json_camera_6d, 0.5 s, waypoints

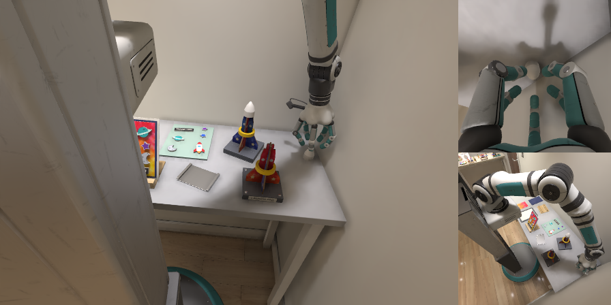R 293 -38 753, 11 79 60, 99 -2 -15, 50, tips 0 -34 146, 32 -10 147, 19 25 146, -20 27 147, -32 -10 147. Base. Camera 1333, 7 -79 -61
{"arm": {"position": [0.293, -0.038, 0.753], "rotation": [0.111, -0.611, 0.784, 0.988, -0.019, -0.154], "gripper": 0.050, "thumb": [0.000, -0.034, 0.146], "index": [0.032, -0.010, 0.147], "middle": [0.019, 0.025, 0.146], "ring": [-0.020, 0.027, 0.147], "little": [-0.032, -0.010, 0.147]}, "base": [0.000, 0.000, 0.000]}

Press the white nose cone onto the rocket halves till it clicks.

{"arm": {"position": [0.293, -0.005, 0.779], "rotation": [0.115, -0.613, 0.782, 0.989, -0.007, -0.151], "gripper": 0.049, "thumb": [0.000, -0.032, 0.146], "index": [0.029, -0.009, 0.147], "middle": [0.018, 0.025, 0.147], "ring": [-0.018, 0.024, 0.147], "little": [-0.029, -0.009, 0.147]}, "base": [0.000, 0.000, 0.000]}
